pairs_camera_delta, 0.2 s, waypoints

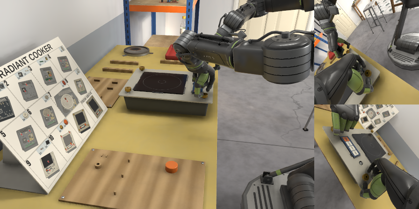R 200 -128 1151, 1 88 48, -97 13 -22, 20, tips 16 22 106, 17 72 108, 6 43 71, -10 40 62, -22 40 56. L 158 -33 966, 0 89 46, -57 38 -73, 20, tips 17 -22 106, 17 -72 107, 6 -44 73, -10 -40 63, -22 -40 57. Base. Camera 506, 0 -88 -47

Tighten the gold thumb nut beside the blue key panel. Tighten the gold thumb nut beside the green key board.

R: position x=-1 y=-1 z=-1 rotation rx=-0.5 ry=-19.3 rz=-10.4 grip=-1 thumb thumb_x=+0 thumb_y=+0 thumb_z=+0 index index_x=+0 index_y=+1 index_z=+0 middle middle_x=+0 middle_y=+0 middle_z=+2 ring ring_x=+0 ring_y=+0 ring_z=+2 little little_x=+0 little_y=+0 little_z=+0 | L: position x=+0 y=+0 z=+0 rotation rx=+0.4 ry=-19.0 rz=-10.2 grip=-1 thumb thumb_x=+0 thumb_y=+0 thumb_z=+0 index index_x=+0 index_y=+1 index_z=+0 middle middle_x=+0 middle_y=+0 middle_z=+0 ring ring_x=+0 ring_y=+0 ring_z=+2 little little_x=+0 little_y=+0 little_z=+1 | base forward=+1 left=+0 turn_left=+0.0
